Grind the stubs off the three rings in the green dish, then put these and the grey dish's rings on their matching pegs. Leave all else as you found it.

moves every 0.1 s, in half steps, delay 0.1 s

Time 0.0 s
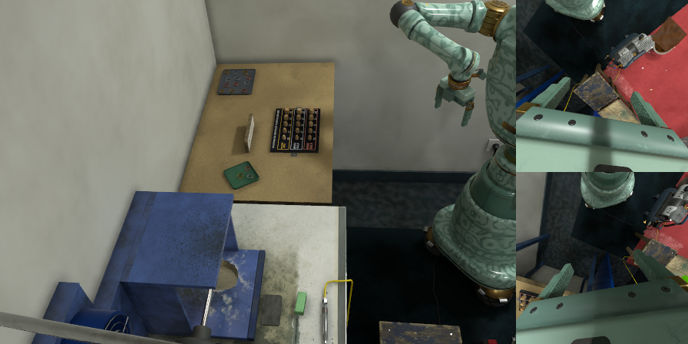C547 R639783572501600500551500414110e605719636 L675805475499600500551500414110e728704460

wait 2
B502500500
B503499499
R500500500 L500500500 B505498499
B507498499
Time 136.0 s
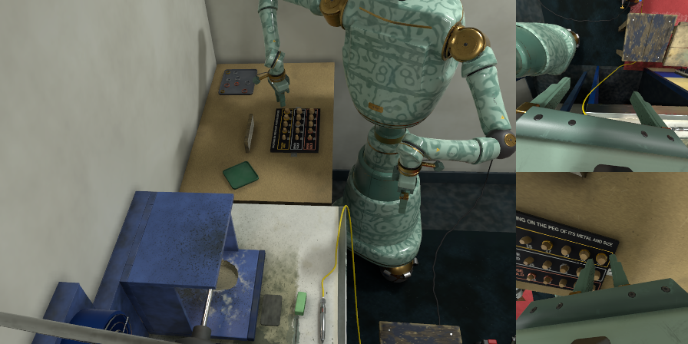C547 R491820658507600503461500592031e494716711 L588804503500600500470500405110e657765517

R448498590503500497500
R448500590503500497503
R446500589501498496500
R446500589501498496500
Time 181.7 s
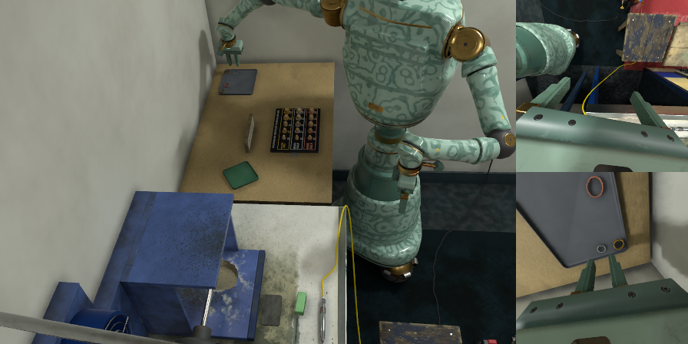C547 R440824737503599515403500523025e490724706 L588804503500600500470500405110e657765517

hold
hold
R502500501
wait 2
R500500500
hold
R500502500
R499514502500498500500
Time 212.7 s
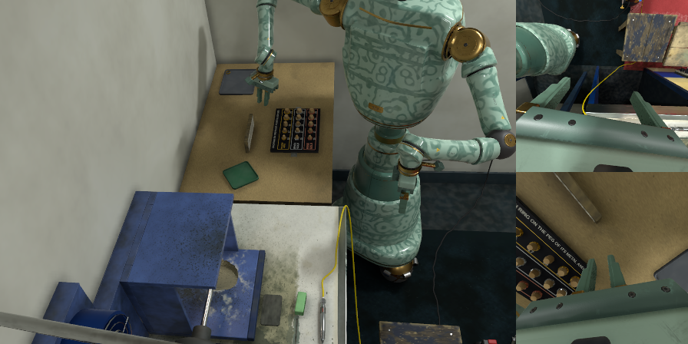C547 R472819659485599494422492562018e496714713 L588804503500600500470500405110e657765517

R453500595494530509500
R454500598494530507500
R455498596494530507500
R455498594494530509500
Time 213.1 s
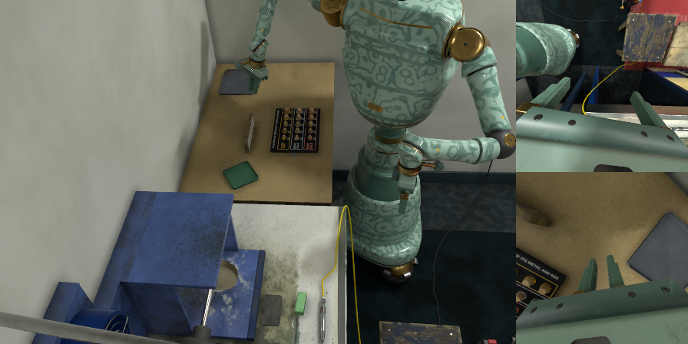C547 R463819678478597493437492577019e503710718 L588804503500600500470500405110e657765517

R455498596494530509497
R453498595494530507500e516500510
R455500596494530507495e509504506
R455500596494530509500e503506503
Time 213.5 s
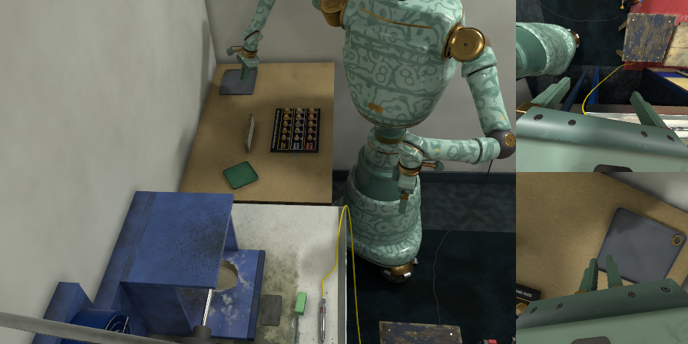C547 R452819699471596494457493590012e507708720 L588804503500600500470500405110e657765517

R455498596494530509500e507516506
R455498596494530507500e513532512
R455500596494530507500e515542512
R458504590494530507500e510552509
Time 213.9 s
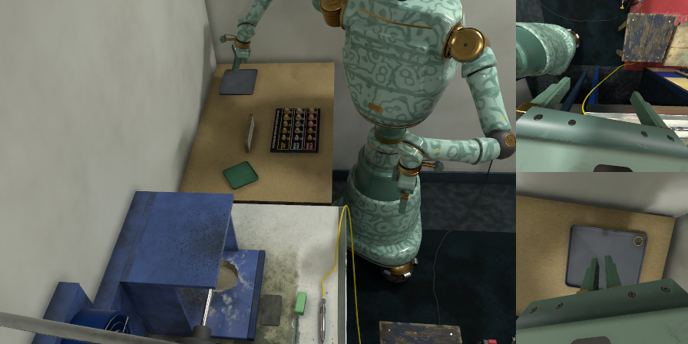C547 R439819723464593497482496598012e510715723 L588804503500600500470500405110e657765517

R463508577494526507500e505552503
R473516555495520505500e497544497
R484522531495514503500
R493516513
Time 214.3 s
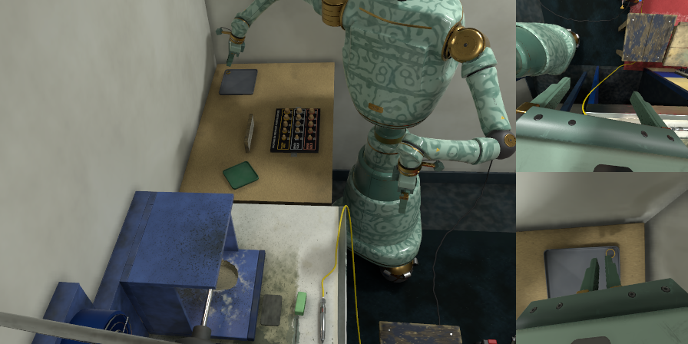C547 R433821735460592499497500600012e510723723 L588804503500600500470500405110e657765517

R499504504499502502500
hold
hold
R501500498
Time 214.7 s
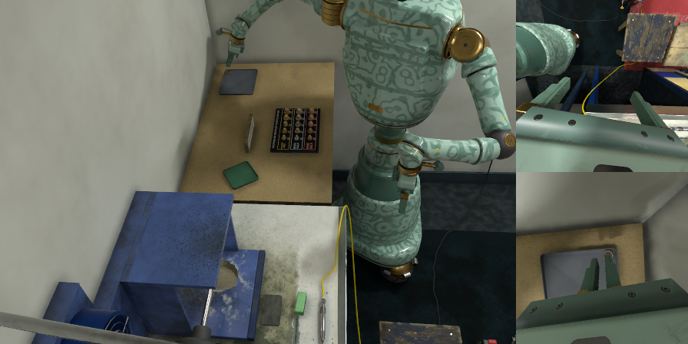C547 R433822736459591499499500600012e510726722 L588804503500600500470500405110e657765517

hold
hold
hold
R488508499
R475518500e492548490
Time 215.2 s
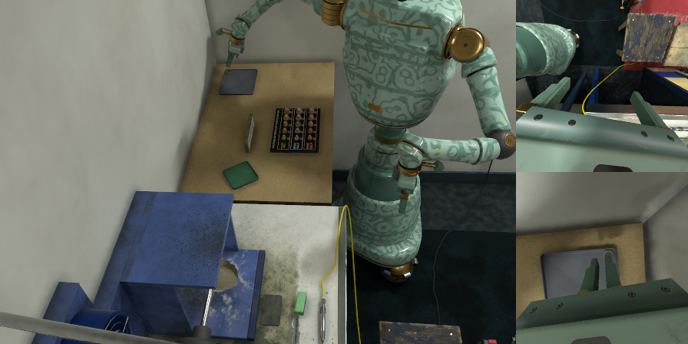C547 R433822736459591499499500600012e509727722 L588804503500600500470500405110e657765517

R478528498e520582493
R492536498e523588491
R499538498e515574483
R499534498e505560481
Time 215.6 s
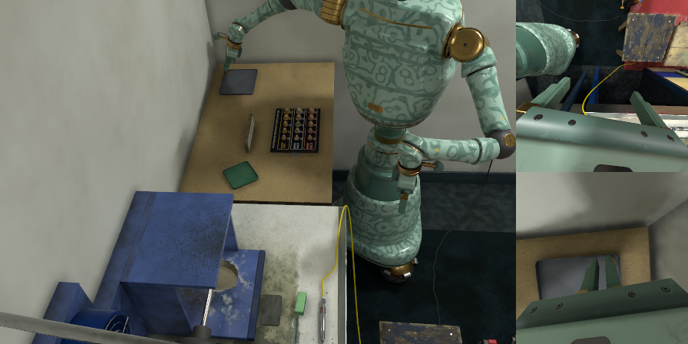C547 R429828736459591499499500600012e512741720 L588804503500600500470500405110e657765517

R499532498e501548480
R499522498e500530485
Re500514494
R502512494
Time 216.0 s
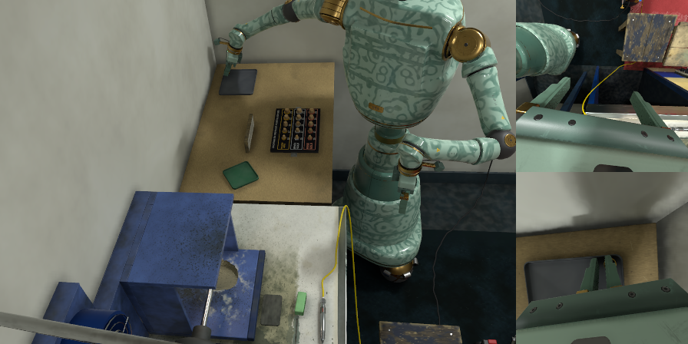C547 R428833736458591500499500600013e513751717 L588804503500600500470500405110e657765517

R502512486
R504512478e506510500
R504510478e509512498
R503510482e502510499
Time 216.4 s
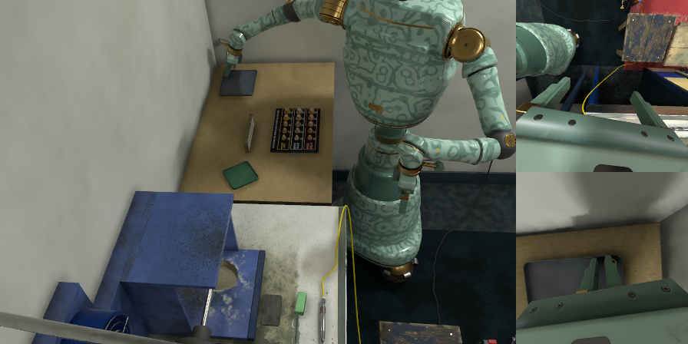C547 R429833733458591500499499600013e515751717 L588804503500600500470500405110e657765517

hold
R501510496
hold
hold
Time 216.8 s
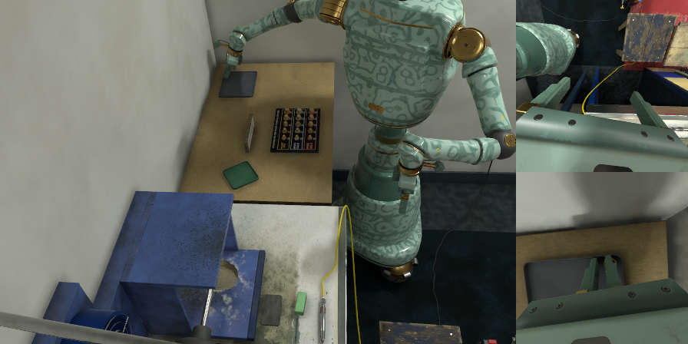C547 R429833731458591500499499600013e515752717 L588804503500600500470500405110e657765517

R501502498
R502488501499500498514e507500504
R503466505500506494500e508486510
R510446511499514487500e502464517
R517454515498516485500e496460515
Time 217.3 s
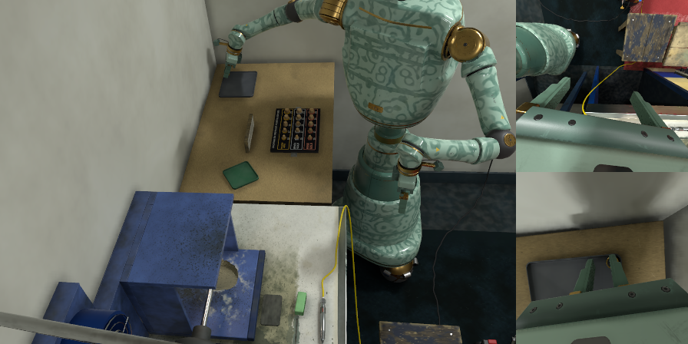C547 R429828732462592501502500600027e516748720 L588804503500600500470500405110e657765517

R519478515498516485500
R513492512499512489500
R507498506
hold
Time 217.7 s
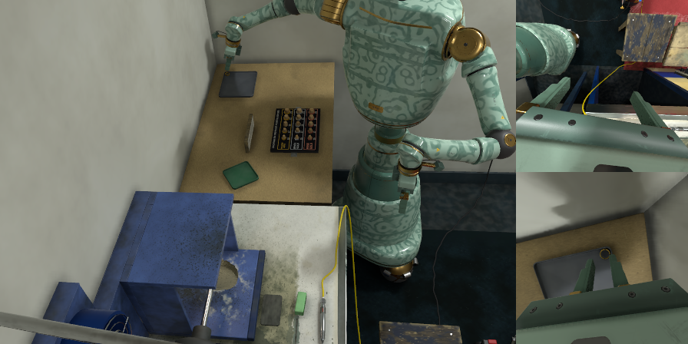C547 R432824735471596503512500599027e515744721 L588804503500600500470500405110e657765517

hold
hold
hold
hold
R502498494498510501500
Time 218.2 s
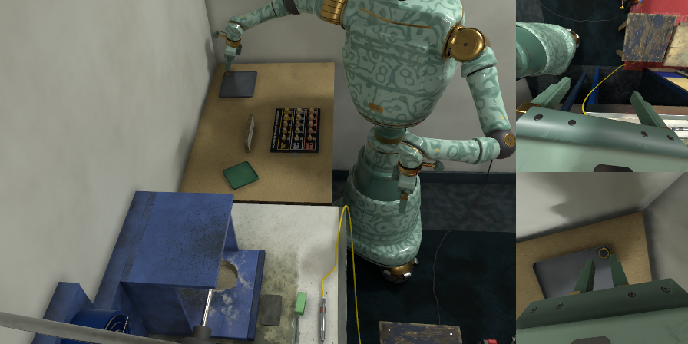C547 R433824735471596503512500599027e515744721 L588804503500600500470500405110e657765517

R503498488494524500500
R506500483487538501500
R506500477483548504500
R507498473482556506500e524516504
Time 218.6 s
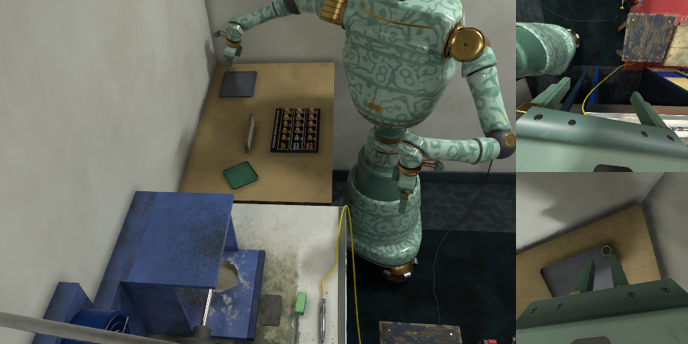C547 R433824732470595503534508594027e517745722 L588804503500600500470500405110e657765517

R510498470480560505500e524518504
R508498469478562505500e520520501
R508500471479562503500e517520498
R507500473479560503500e517522496
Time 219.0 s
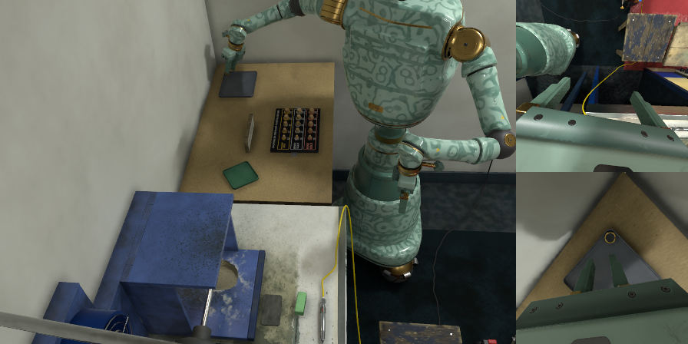C547 R435824725468595502571522567027e522749722 L588804503500600500470500405110e657765517

R504500476478560505497e518524494
R502500484478562505497e514524493
R500500492478562505500e511526490
R497500503477560502500
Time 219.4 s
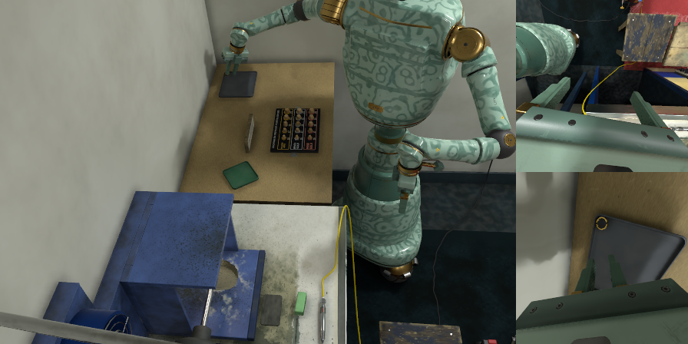C547 R436824721466594502592533523024e526754721 L588804503500600500470500405110e657765517

R493500511477560502496e497508495
R491500518476560504500e495506497
R488498524476560504500e494512490
R487498526477560502500e491516485
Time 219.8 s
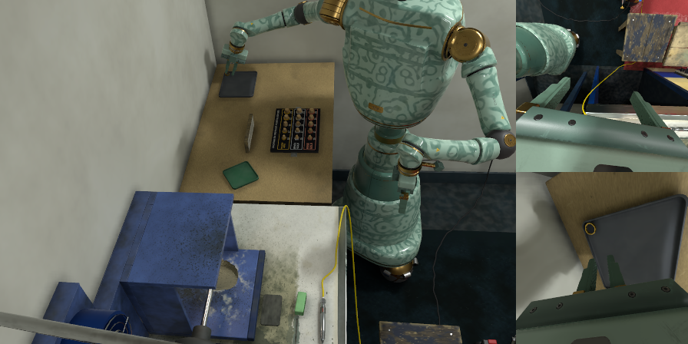C547 R434824724464593500590534474020e525757719 L588804503500600500470500405110e657765517

R487500528477560502492
R486502529476560504500
R487502528476560504500e485502494
R490504522477560502500
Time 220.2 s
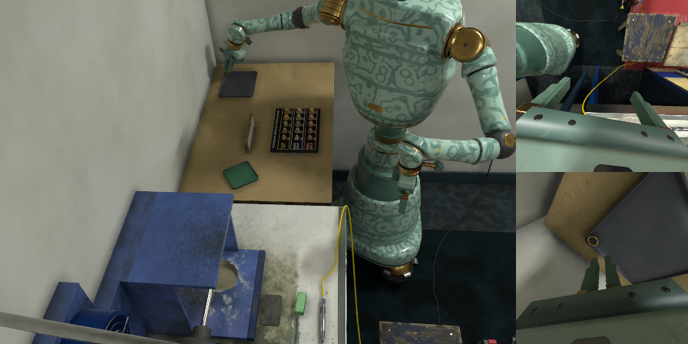C547 R431824729463593500570528435012e523760716 L588804503500600500470500405110e657765517

R489508518477560502500
R491516510474560504500e487510486
R493524502476556504500e489510487
R496528501479550503500e490518483
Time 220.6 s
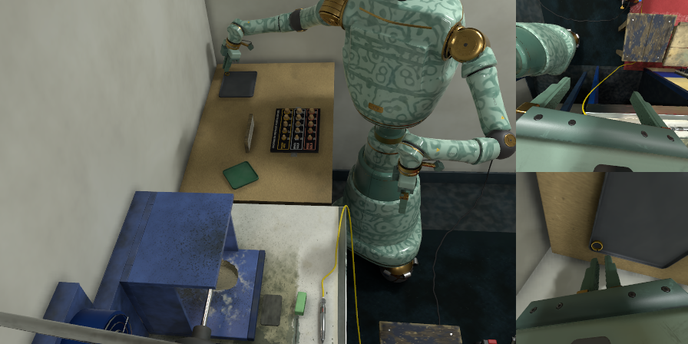C547 R429827733460592499527511404012e519761713 L588804503500600500470500405110e657765517

R498528499481542501500e489516485
R499528498489526501500e490506491
R499526498
R500516500500502500500
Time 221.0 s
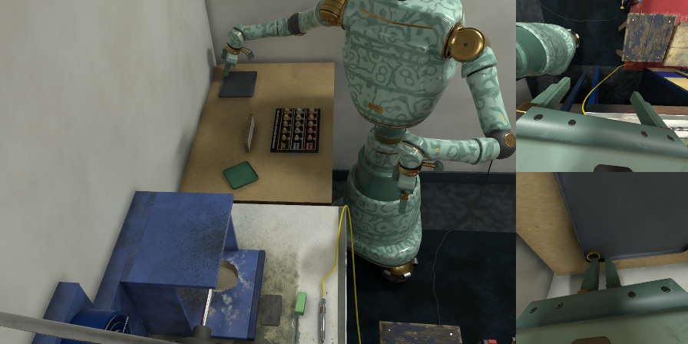C547 R428832733459591499502500400012e517763711 L588804503500600500470500405110e657765517

hold
R502510494
R502510486
R503508480
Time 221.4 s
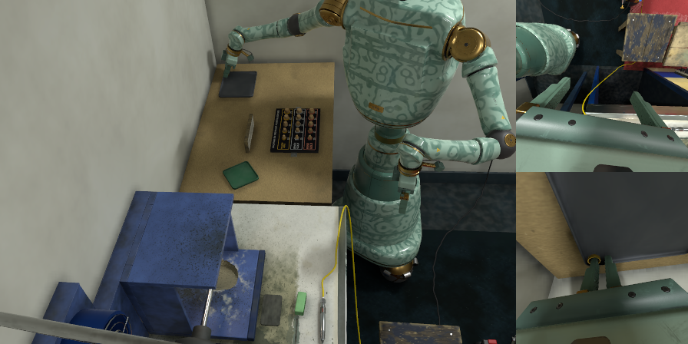C547 R428833732459591500501501400012e517764710 L588804503500600500470500405110e657765517

R503508480
R501508480
R501508480
R503508482
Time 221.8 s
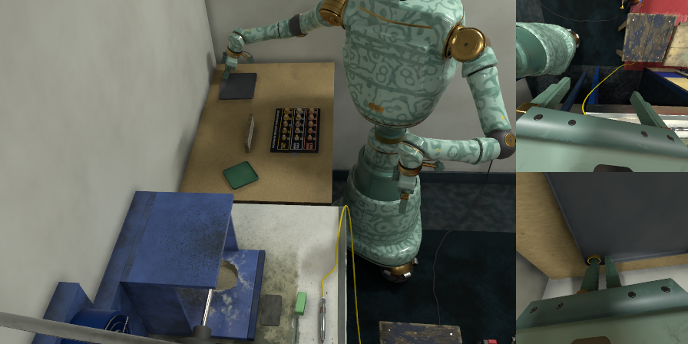C547 R428833728459591500501501400012e519765710 L588804503500600500470500405110e657765517

R502508484
R503508490
hold
hold
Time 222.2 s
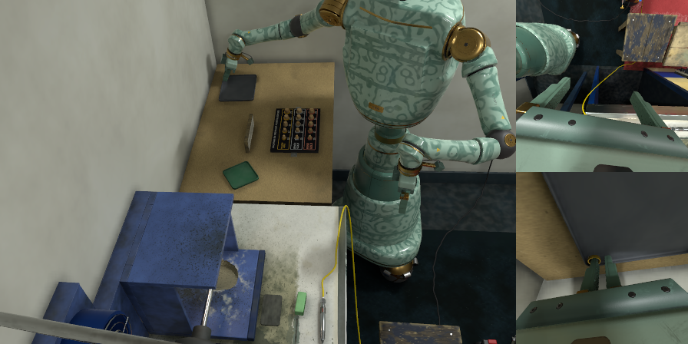C547 R428833725459591500501501400012e519765710 L588804503500600500470500405110e657765517

R502496501
R501482502499500498510
R503464505499504489500
R507458506497508479519
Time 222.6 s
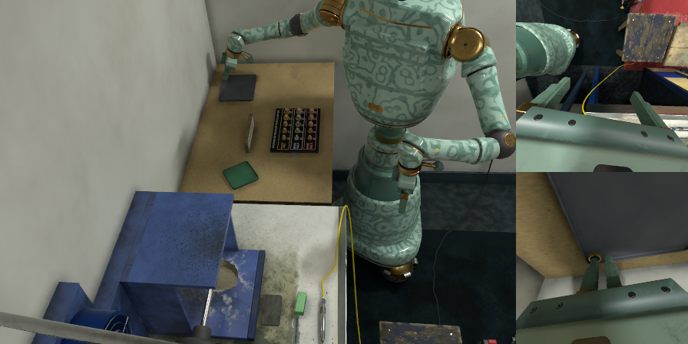C547 R428830726462593500499500400022e519763712 L588804503500600500470500405110e657765517

R506466508497512472500
R505478512497514470500
R505488514500512475500
R503494513500508484500
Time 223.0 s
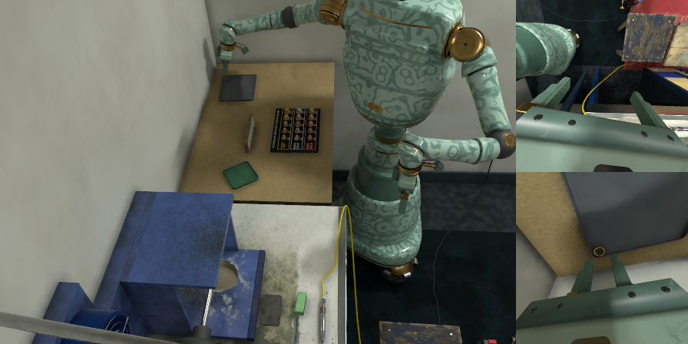C547 R430824728481598502490500401032e509754712 L588804503500600500470500405110e657765517

R502498507500504492500
hold
hold
hold
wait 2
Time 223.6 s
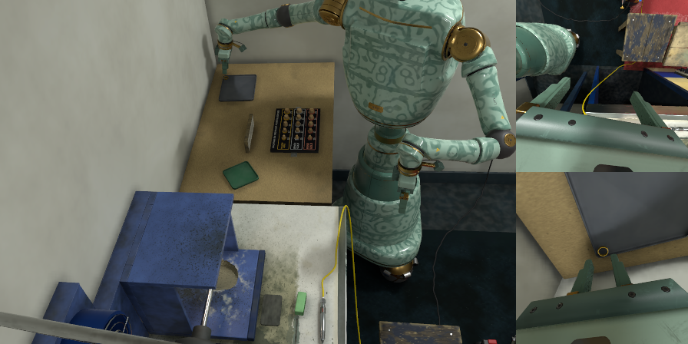C547 R430824729485599502488500401032e507752711 L588804503500600500470500405110e657765517

hold
R502502499498494508496
R503506497497486518489
R505510497499478529500
R505512495499470537491
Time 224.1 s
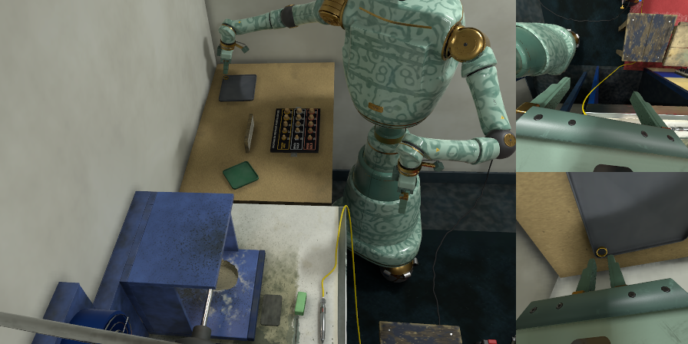C547 R430825728476597500495498400021e511754713 L588804503500600500470500405110e657765517

R506512491498468541500
R504512491498470539500
R504510493498478531500
R503506495498486522500
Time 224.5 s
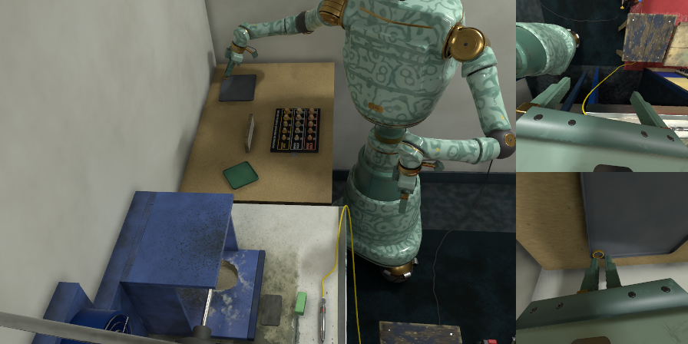C547 R431828727449586489520499402012e528765714 L588804503500600500470500405110e657765517

R502502499499492512500
hold
hold
hold
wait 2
